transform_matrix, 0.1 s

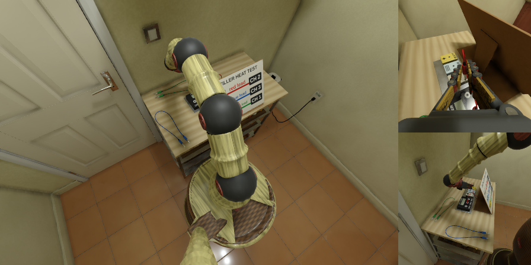R 592 -374 174, -44 -73 -53, -88 47 7, 12. Base. Camera 31 151 957, 35 -27 -90, -60 -80 0
matrix: -0.197 -0.877 -0.438 0.592 -0.495 0.475 -0.728 -0.374 0.846 0.074 -0.527 0.174; gripper: 0.012
base: 0.000 0.000 0.000

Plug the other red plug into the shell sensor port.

matrix: -0.122 -0.901 -0.417 0.594 -0.352 0.432 -0.830 -0.400 0.928 0.045 -0.370 0.165; gripper: 0.000
